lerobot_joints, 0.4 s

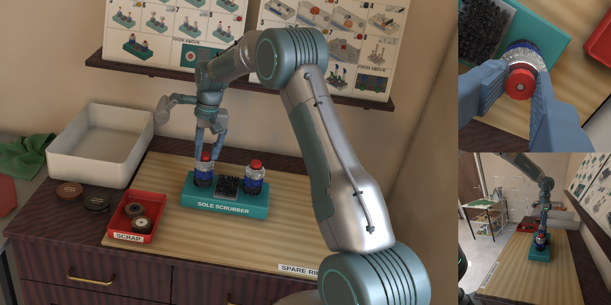R joints -25 48 75 3 55 15, 637 291 169, 0 5 -100, -13 99 5, 27. Torso joints 329. Camera -409 270 855, 84 -5 -54, 1 -99 11
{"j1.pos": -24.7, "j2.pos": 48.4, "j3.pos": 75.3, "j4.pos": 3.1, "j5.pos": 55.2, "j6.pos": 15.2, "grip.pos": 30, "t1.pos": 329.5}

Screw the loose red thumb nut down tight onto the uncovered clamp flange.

{"j1.pos": -24.7, "j2.pos": 48.1, "j3.pos": 75.6, "j4.pos": 1.2, "j5.pos": 53.1, "j6.pos": 66.7, "grip.pos": 0, "t1.pos": 329.6}
